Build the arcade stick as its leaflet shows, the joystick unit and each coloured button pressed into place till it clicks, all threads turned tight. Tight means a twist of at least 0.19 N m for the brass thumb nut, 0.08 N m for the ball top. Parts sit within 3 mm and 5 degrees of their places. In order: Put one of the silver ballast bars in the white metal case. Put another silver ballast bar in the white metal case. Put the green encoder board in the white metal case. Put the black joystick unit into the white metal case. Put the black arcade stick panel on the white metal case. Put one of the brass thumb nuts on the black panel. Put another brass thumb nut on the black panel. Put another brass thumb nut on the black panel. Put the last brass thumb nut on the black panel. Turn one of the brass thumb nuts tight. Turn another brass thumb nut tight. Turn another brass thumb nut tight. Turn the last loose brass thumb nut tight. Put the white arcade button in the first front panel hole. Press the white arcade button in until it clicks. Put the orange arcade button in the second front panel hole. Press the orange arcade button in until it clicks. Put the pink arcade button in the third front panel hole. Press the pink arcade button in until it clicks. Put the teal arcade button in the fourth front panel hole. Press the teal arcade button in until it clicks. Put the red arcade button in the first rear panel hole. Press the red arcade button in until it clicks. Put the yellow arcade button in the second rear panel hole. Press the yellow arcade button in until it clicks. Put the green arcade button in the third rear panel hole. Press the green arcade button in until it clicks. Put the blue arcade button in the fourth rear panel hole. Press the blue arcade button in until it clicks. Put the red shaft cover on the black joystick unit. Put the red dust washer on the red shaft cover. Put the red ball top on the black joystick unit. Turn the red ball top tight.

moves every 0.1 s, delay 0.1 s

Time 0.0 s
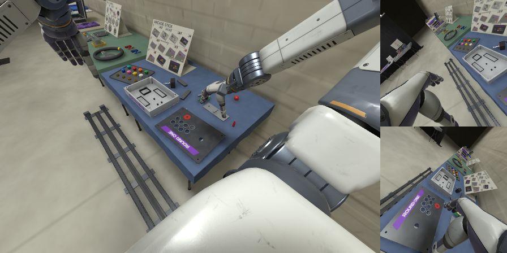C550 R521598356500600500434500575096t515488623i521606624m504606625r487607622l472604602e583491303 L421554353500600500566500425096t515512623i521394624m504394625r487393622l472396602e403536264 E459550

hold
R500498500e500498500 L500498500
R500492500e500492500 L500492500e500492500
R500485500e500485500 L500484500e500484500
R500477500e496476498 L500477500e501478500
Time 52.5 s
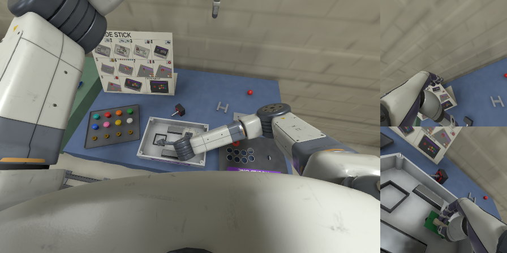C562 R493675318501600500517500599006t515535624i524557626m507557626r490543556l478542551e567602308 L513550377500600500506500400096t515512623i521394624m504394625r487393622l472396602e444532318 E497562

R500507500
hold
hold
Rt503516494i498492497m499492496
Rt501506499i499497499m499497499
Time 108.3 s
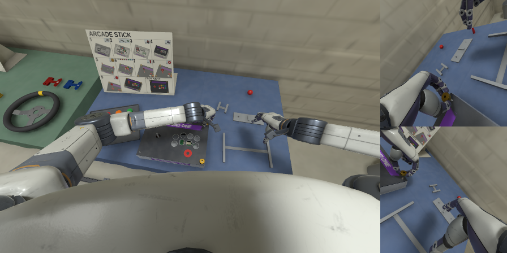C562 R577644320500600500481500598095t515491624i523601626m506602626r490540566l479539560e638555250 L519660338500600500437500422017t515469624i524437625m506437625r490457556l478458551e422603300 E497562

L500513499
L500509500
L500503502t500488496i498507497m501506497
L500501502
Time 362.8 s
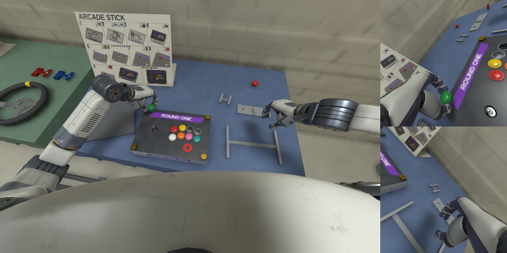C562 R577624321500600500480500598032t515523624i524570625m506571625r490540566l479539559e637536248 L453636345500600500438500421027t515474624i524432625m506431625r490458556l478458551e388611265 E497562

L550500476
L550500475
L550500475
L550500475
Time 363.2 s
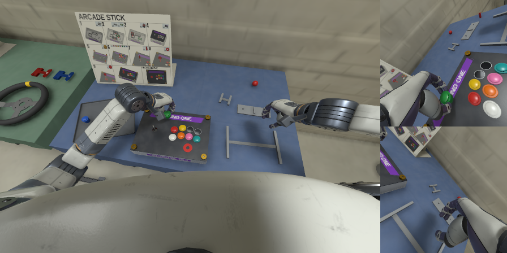C562 R577624321500600500480500598032t515523624i524570625m506571625r490540566l479539559e637536248 L476636334500600500438500421027t515474624i524432625m506431625r490458556l478458551e401619268 E497562

L550500475
L548500476
L540504480
L526511487
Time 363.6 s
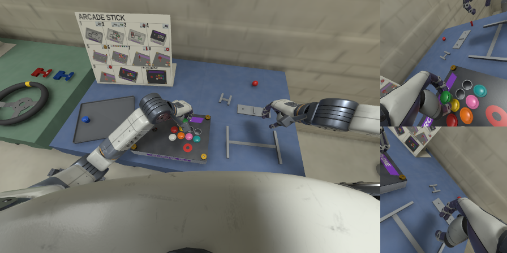C562 R577624321500600500480500598032t515523624i524570625m506571625r490540566l479539559e637536248 L493636326500600500438500421027t515474624i524432625m506431625r490458556l478458551e411623270 E497562

L512513494
L503508498
hold
hold
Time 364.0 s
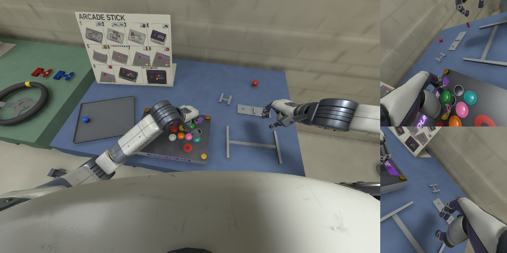C562 R577624321500600500480500598032t515523624i524570625m506571625r490540566l479539559e637536248 L498640323500600500438500421027t515474624i524432625m506431625r490458556l478458551e417626268 E497562

L500500500
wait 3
L499506500
L499513500
L499516499
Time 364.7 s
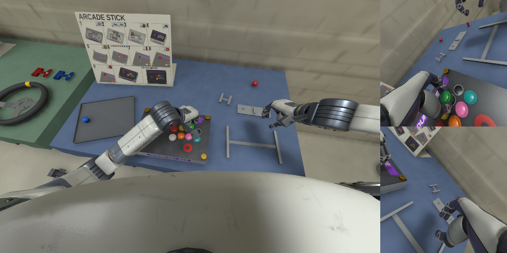C562 R577624321500600500480500598032t515523624i524570625m506571625r490540566l479539559e637536248 L497642323500600500438500422027t515474624i524432625m506431625r490458556l478458551e416626267 E497562

L500514499
L500509500
hold
hold
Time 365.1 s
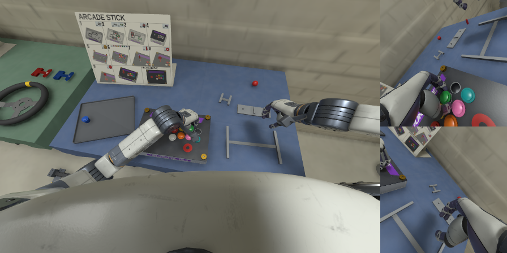C562 R577624321500600500480500598032t515523624i524570625m506571625r490540566l479539559e637536248 L497646323500600500438500422027t515474624i524432625m506431625r490458556l478458551e415626265 E497562

L500500499
hold
Lt501494499i499504499m500503499
Lt500501500i500501500m500501500
Lt500502500i500498500m500498500
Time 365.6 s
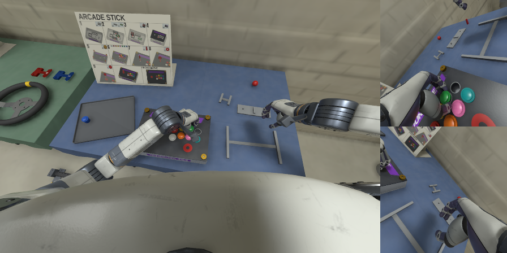C562 R577624321500600500480500598032t515523624i524570625m506571625r490540566l479539559e637536248 L497646323500600500438500422027t515474624i524432625m506431625r490458556l478458551e415626265 E497562

Lt500504500i500496500m500496500
hold
hold
Lt501503500m500501500
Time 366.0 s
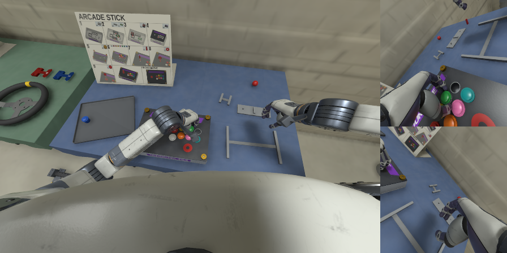C562 R577624321500600500480500598032t515523624i524570625m506571625r490540566l479539559e637536248 L497646323500600500438500422033t514476624i523428625m506427625r490458556l478458551e415626265 E497562

Lm500501500
L500496500t502503500
L501490501t502503501
L505487506t502503501
L511491515t500501500m500499500r500502503l500500502
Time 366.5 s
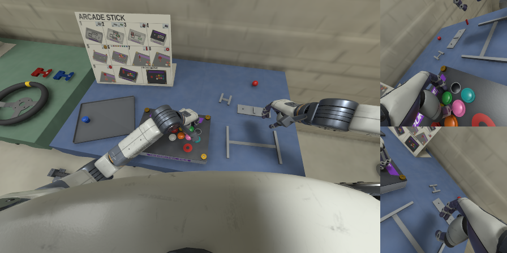C562 R577624321500600500480500598032t515523624i524570625m506571625r490540566l479539559e637536248 L498644323500600500438500422036t515479624i523428625m506428625r490458556l478458551e416626266 E497562

L513499517i500499500r500502506l501502505
L509507513r500502506l500501503
L504511505r500500503l501502505
L501511502r500500502l501501504
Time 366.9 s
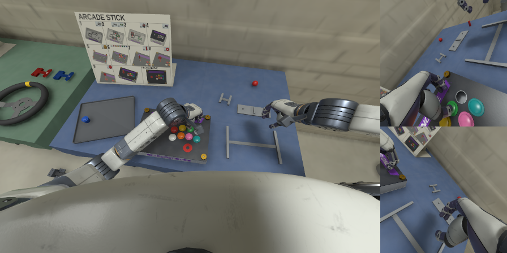C562 R577624321500600500480500598032t515523624i524570625m506571625r490540566l479539559e637536248 L502644329500600499438499422038t515480624i523427625m506427625r490460562l478460555e420626270 E497562

L500511500r500500502
Lt500499501r500500502l500500502
Lr500500502
Lr500500502
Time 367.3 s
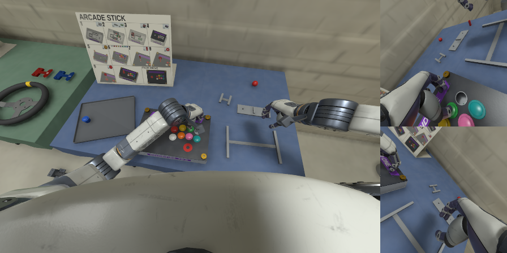C562 R577624321500600500480500598032t515523624i524570625m506571625r490540566l479539559e637537249 L502644330500600500438500422039t514481624i523427625m506427625r490460564l479461559e421626272 E497562

Lt501497501
hold
hold
L499500500
L497489500t501502501i500496500m500496500
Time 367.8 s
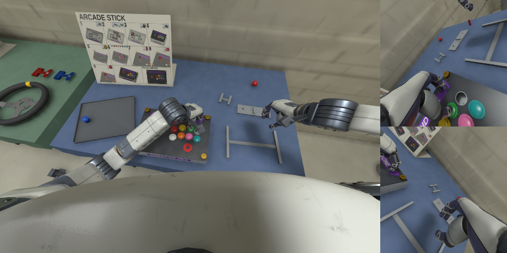C562 R577624321500600500480500598032t515523624i524570625m506571625r490540566l479539559e637537249 L502644329499600499438499422038t514480624i523427625m506427625r490460566l478461559e421626272 E497562

L491472501
L480461502t500504500
L465470503
L452487505
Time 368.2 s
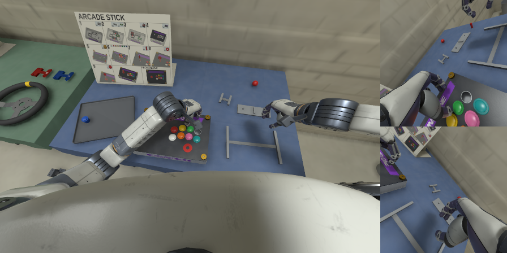C562 R577624321500600500480500598032t515523624i524570625m506571625r490540566l479539559e637536248 L498635329500600500438500421044t515482625i524423625m506423625r490460566l478461559e419624274 E497562

L445500506t500501499
L444504506
L444506505
L444506505
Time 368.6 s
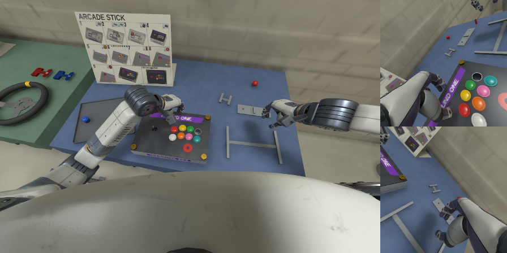C562 R577624321500600500480500598032t515523624i524570625m506571625r490540566l479539559e637536248 L475633332500600500438500422046t515484624i524423625m506423625r490460566l478461559e398618266 E497562

L444506506
L444506506
L444506506
L444506505
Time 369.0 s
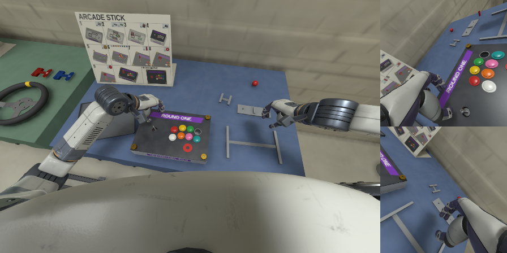C562 R577624321500600500480500598032t515523624i524570625m506571625r490540566l479539559e637536248 L455635334500600500438500422046t515484624i524423625m506423625r490460566l478461559e386612258 E497562

L443506506
L444505506
L444505506
L444506506e484481483
